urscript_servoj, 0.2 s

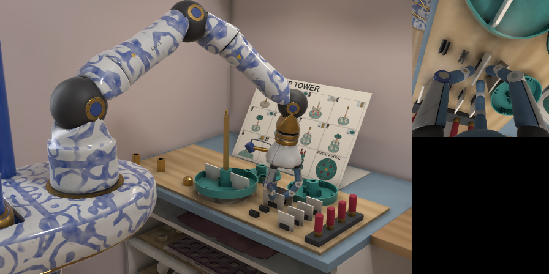R joints -13 60 -35 87 50 52 -51, 572 -60 52, -2 14 -99, 99 13 0, 24, tips 0 -20 146, 17 10 147, -17 10 146. Torso joints 582. Camera -367 -973 626, 58 76 -31, 79 -61 0
servoj([-0.2205, 1.0485, -0.6093, 1.5251, 0.8708, 0.9158, -0.8901])
rq_move(212)
set_thumb([0.000, -0.020, 0.146])
set_index([0.017, 0.010, 0.147])
set_middle([-0.017, 0.010, 0.146])
set_torso([0.582])

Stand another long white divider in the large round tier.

servoj([-0.2182, 1.0536, -0.6044, 1.5255, 0.8743, 0.9078, -0.8931])
rq_move(211)
set_index([0.018, 0.010, 0.147])
set_middle([-0.018, 0.010, 0.146])
